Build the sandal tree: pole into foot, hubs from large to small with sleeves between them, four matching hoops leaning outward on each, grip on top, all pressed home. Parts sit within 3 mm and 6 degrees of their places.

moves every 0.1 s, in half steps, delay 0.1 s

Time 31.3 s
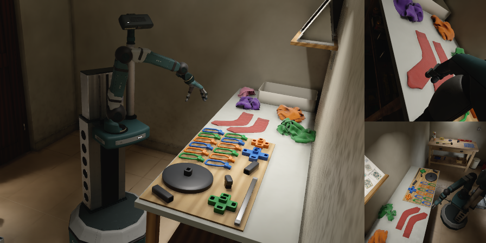C522 R533673768500600501594500535096t515488623i521606624m504606625e427601723

hold
R500494500
R500480500e500482500
R500466500e500464500
R500458500e500456500
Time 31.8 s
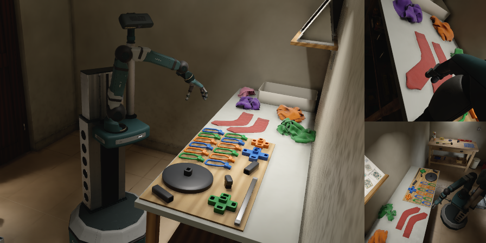C522 R533669768500600501594500535096t515488623i521606624m504606625e427597723

R498466500e500460500
R500478500e500474500
hold
hold
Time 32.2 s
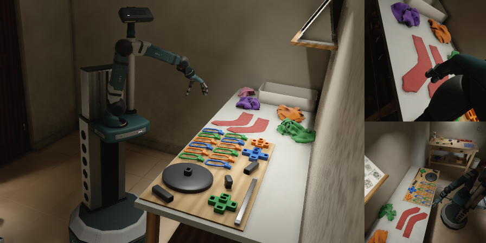C522 R533664768500600501594500535096t515488623i521606624m504606625e427592723

hold
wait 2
B500500499
B502500494
B504500488
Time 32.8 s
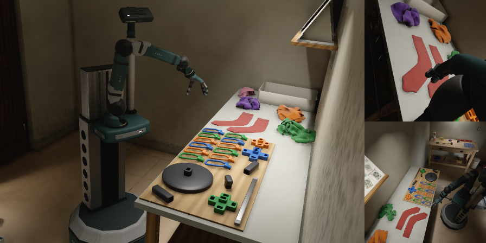C522 R533664767500600501594500535096t515488623i521606624m504606625e427592722

R500500498 B506500481
B508500475
R500500498 B510500468
B512500462
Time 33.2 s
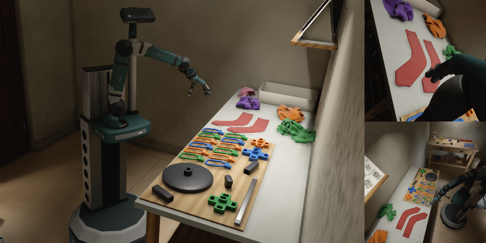C522 R537664757500600501596500529096t515488623i521606624m504606625e429592718

B514499457
B516499452
B517499447
B518499442
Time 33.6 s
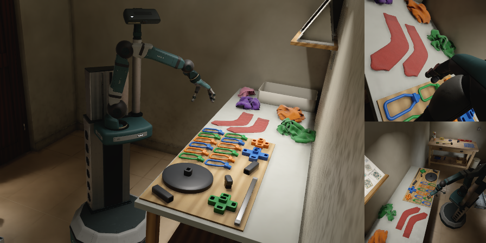C522 R544664734500600501599500515096t515488623i521606624m504606625e431592710

B520499437
B521499434
R500500498 B523498430
B524498426
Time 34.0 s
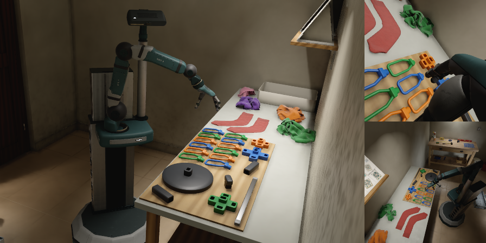C522 R547664700500600501600500496096t515488623i521606624m504606625e432592698

B524498425
B525498423
R498498500 B526498420
B527498418
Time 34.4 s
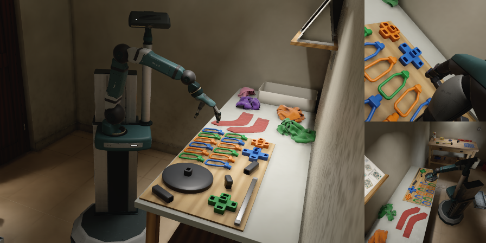C522 R542664659500600501596500472096t515488623i521606624m504606625e430592684

B527498417
B527498416
R498500498 B527498416
B527498417
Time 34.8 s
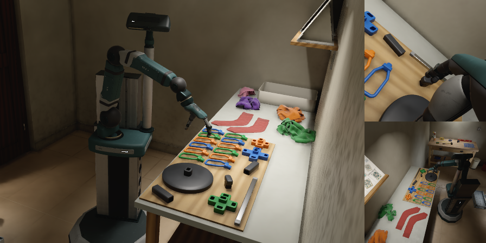C522 R526664616500600501586500449096t515488623i521606624m504606625e424592670

B526497417
B526497419
B525498423
B525498426
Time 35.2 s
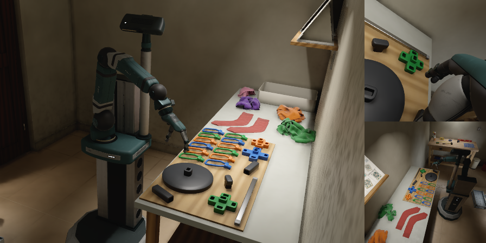C522 R500664580500600501570500429096t515488623i521606624m504606625e415592658

B524498426
B523498429
B521498433
B520498437
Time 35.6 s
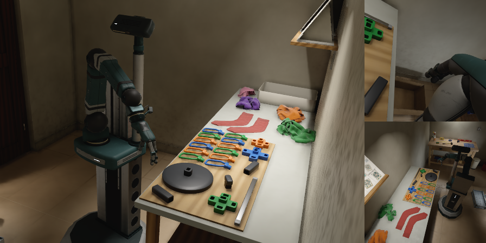C522 R470664555500600500552500415096t515488623i521606624m504606625e404592650

R500500500 B519498442
B518498446
B516498452
B513498458
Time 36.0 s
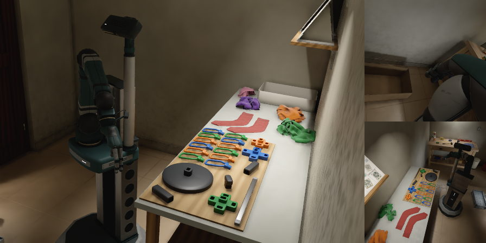C522 R443664540501600500537500407096t515488623i521606624m504606625e396592645

B512499462
B510499467
R500500500 B508499473
B506499479
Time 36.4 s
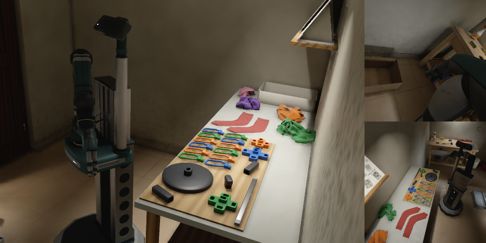C522 R425664533501600500526500404096t515488623i521606624m504606625e390592643

B505499485
R500500500 B503499491
B501499497
B501499504
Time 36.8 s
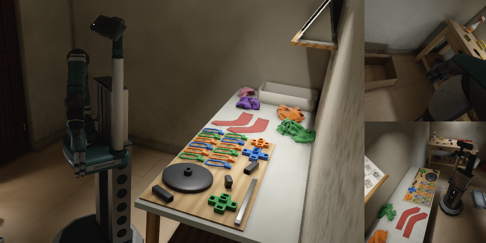C522 R419664531501600500523500403096t515488623i521606624m504606625e388592642

B504499511
B508499519
B510499527
R502498500 B512499535
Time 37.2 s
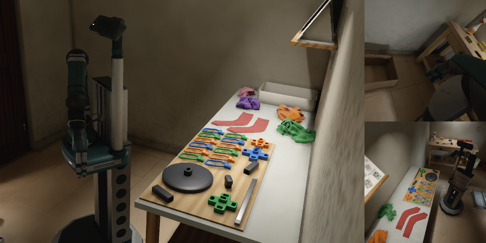C522 R422664530501600500526500403096t515488623i521606624m504606625e387592640

R502498502 B515500542
R500500500 B518500549
B520500556
B522500563
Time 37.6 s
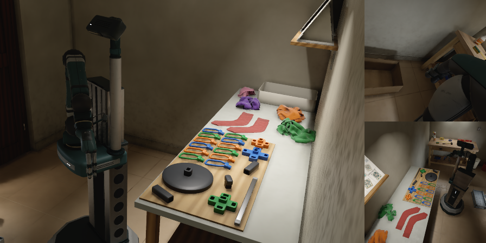C522 R431664530501600500537500407096t515488623i521606624m504606625e384592634

R502500502 B524501570
B526501576
B527502580
B529502584
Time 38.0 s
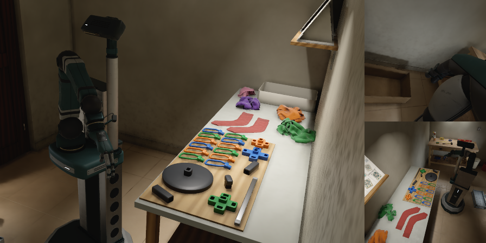C522 R447664532501600501553500415096t515488623i521606624m504606625e380592625

B530503587
B531503589
B533504591
B534504591
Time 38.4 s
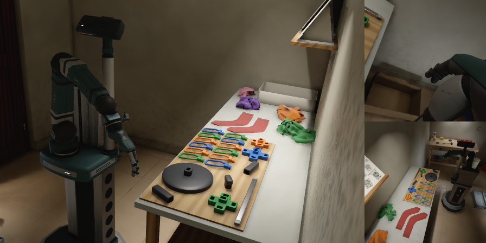C522 R466664539501600501572500430096t515488623i521606624m504606625e379592614

R500500500 B534504591
B533504590
B533504589
B534504587
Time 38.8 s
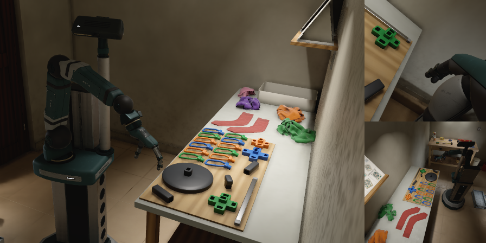C522 R484664552500600501588500452096t515488623i521606624m504606625e381592601

B534504584
B533504583
B531504579
B530504575
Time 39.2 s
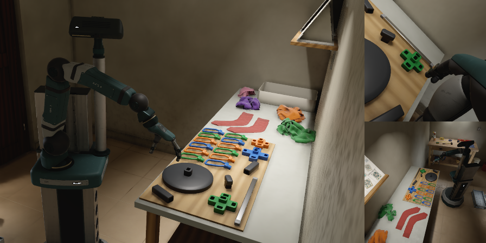C522 R499664568500600501597500476096t515488623i521606624m504606625e386592589

R500500500 B529504570
B528504566
B526503562
R500500500 B524503556
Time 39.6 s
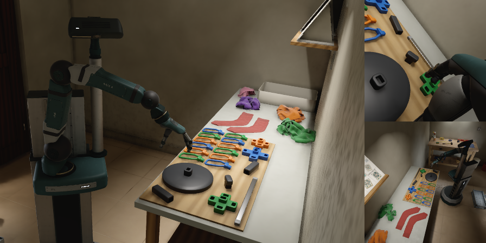C522 R507664585500600501600500498096t515488623i521606624m504606625e393592580

B522503553
B520503549
B518503543
B516502538
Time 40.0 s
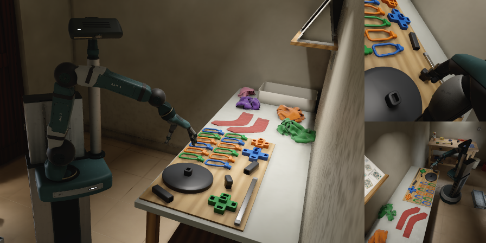C522 R511664598500600501599500515096t515488623i521606624m504606625e399592575

B513502531
B510502525
R500500500 B508502520
R500500498 B505502514
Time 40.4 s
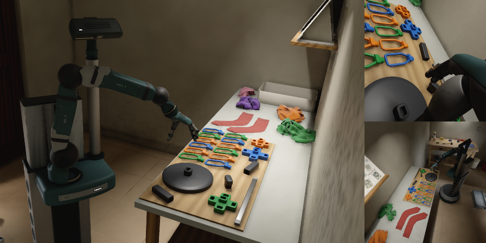C522 R513664605500600501597500524096t515488623i521606624m504606625e402592572

B503502508
hold
hold
hold
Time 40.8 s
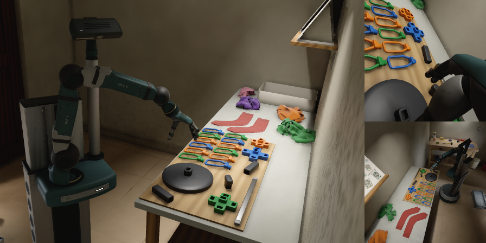C522 R513664606500600501597500526096t515488623i521606624m504606625e403592572

R517508492500504500500t500504501i500496501m500495500 B500500500
R538518480502508500500t500512501i500488501m500488500
R563530467504514498500t500510501i500486501m500488500
R580538457504516498500t500512500i500489500m500488500
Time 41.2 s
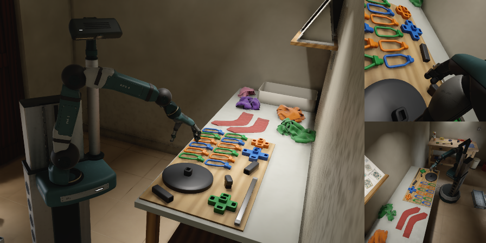C522 R519667603500600502598500521087t515496625i521597626m504598625e410593573

R587544452504518498500t500511500i500489500m500488500
R589548448504518500500t500512500i500489500m500488500
R589548446504518498500t500512500i500489500m500488500
R587548446506518497500t500511500i500489500m500488500
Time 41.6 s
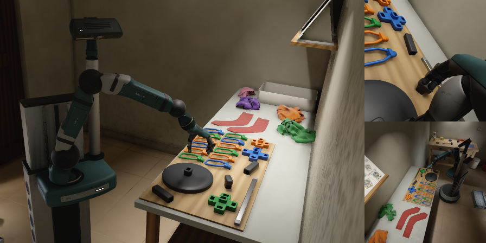C522 R537677594500600505600499508059t515509624i521582626m504583625e427599573

R587546444506520497500t500510500i500495500m500495500
R588546444506520497500t500502500i500495500m500495500
R588544444506518497500t500502500
R587544444506518497500t500502500i500496500m500498500
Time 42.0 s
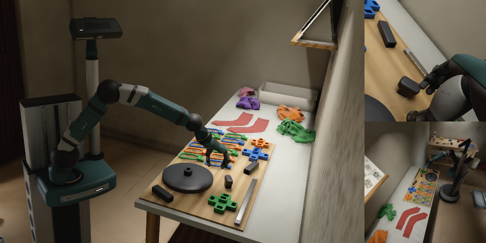C522 R557687583502600509600499494041t515518625i521574626m504574625e445609571

R588542444508518495500t501512498i500492498m500496499
R588542444508518495500t500504499i500498499m500498499
R587544444508518495500t500499500i500503500m500501500
R581544447508518495500i500505501m500502501
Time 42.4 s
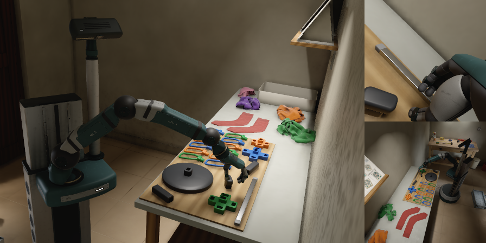C522 R576696571505599514598498480030t516525623i521569624m504571625e461625567

R560542461506512495500
R538538476504508496500
R517522488
hold
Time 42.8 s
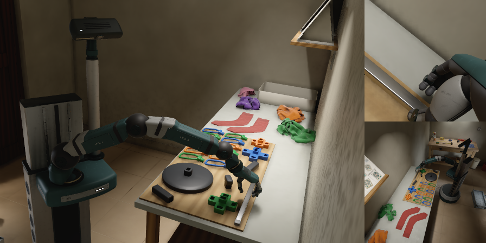C522 R587705565508598517596497472037t515521624i521573625m504573626e468637565

hold
hold
R500512498t500505500i500495500m500494500
R498524498500500498500
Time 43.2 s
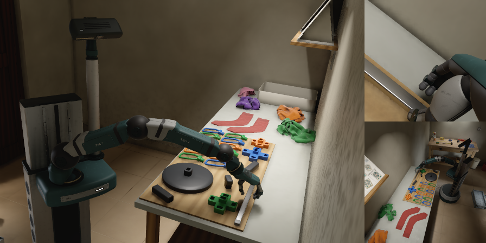C522 R588705564509598517596496472037t515521624i521573625m504573626e468637565

R498526498t500505500i500495500m500494500
R500518498t500504500i500495500m500494500
Rt500504500i500495500m500494500
Rt500499500i500495500m500494500
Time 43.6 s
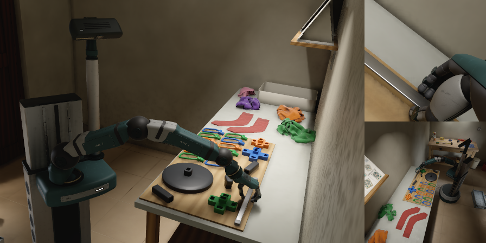C522 R588710564510598517596495472024t516527624i521566625m504565626e468638565

R498502500i500495500m500494499
Ri500499500m500493499
Rm500496499
Rt500510498i500493498m500497499
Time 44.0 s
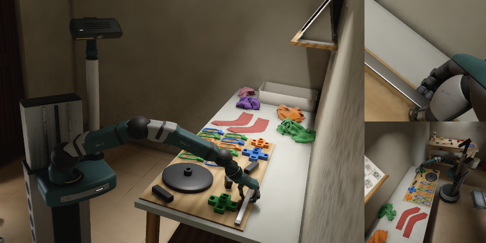C522 R587710564510598517596495472022t515525624i521562626m504560626e468638565

Rt501521495i499487496m500494497
Rt502527491i499483494m500492496
Rm500491496
Rt502526491i499482493m501490496
R500500500
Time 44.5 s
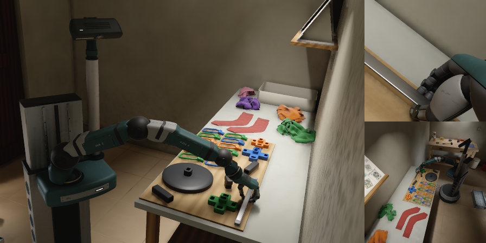C522 R587710564510598517596495472017t515528624i521561625m504560625e468638565

R500484500
R498464502
R491438507493492495500
R477418515487482489500
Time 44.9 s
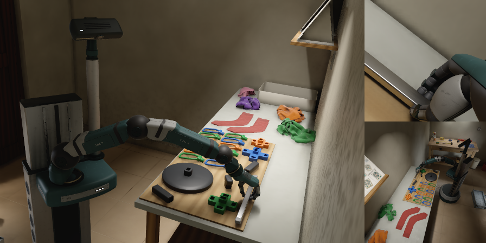C522 R587704564510598515596494474017t515528624i520560625m505560626e466634565

R461418526476472482500
R446426538467462475500
R436434545461458474500
R433436546459458474500
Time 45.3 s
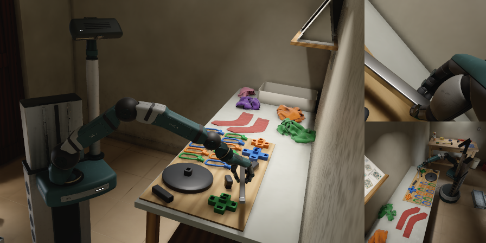C522 R577687571525597497597475503017t515528624i520560625m505560626e452615568

R433440546457460476500
R431442546457462476500
R427442546457464474500
R425442546455464475500
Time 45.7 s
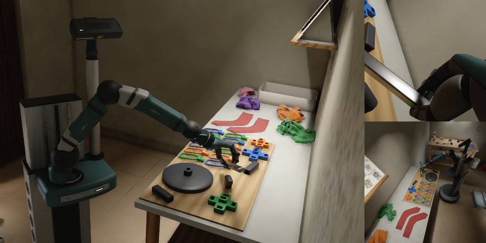C522 R562674580548585477584464540017t515528624i520560625m505559626e434602572

R425442546453466477500
R424442544453468477500
R420444543451468477500
R418446541449470477500
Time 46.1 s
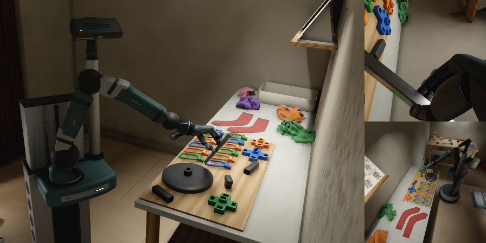C522 R546661589569562464563471572017t515528624i520560625m505559626e414594572

R420448539449470477500
R421454537449472477500
R421464535449474479500
R425478530450476481500
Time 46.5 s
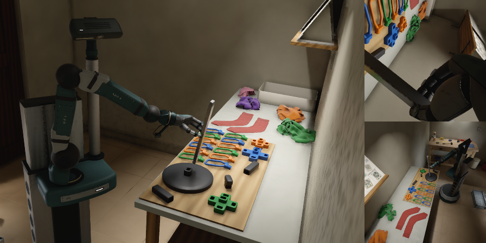C522 R529650597586534462542493590017t515528624i520560625m505559626e396591570

R444498522460482486500
R467516514477488492500
R489516507490494497500
hold
